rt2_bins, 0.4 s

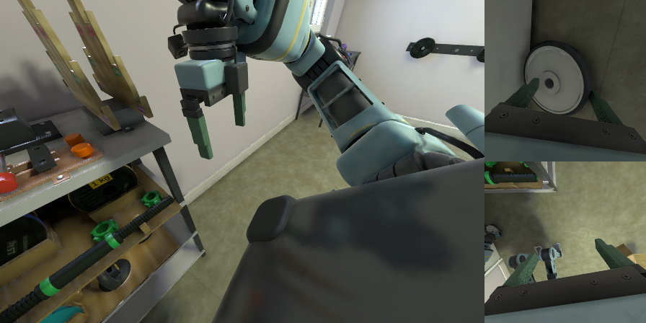R 428 -292 748, -7 0 -100, 0 -100 0, 110. L 383 458 48, 9 35 -93, -21 -91 -36, 96. Base. Head -63 41. Camera 282 -75 907, 34 -67 -66, -89 -45 0

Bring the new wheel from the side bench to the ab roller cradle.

0 128 128 128 128 128 128 0 129 129 143 133 127 128 34 128 128 128 128 128
